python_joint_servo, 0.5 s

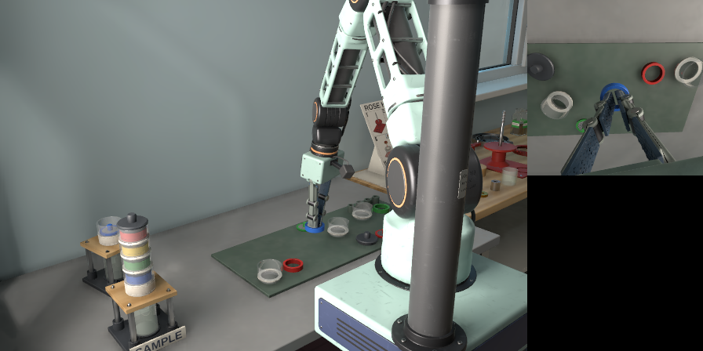R joints 28 37 4 109 5 28 -44, 491 -188 883, 13 3 -99, -25 97 0, 15. Torso joints 388. Base. Camera -412 620 1436, 76 -55 -34, -60 -80 -3
arm.servo_j([0.496, 0.644, 0.076, 1.902, 0.082, 0.492, -0.763])
arm.gripper.move(0.015)
torso.move(0.388)
base.move(0.000, 0.000, 0.000)

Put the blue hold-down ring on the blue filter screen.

arm.servo_j([0.204, 0.567, 0.011, 1.825, 0.090, 0.629, -0.521])
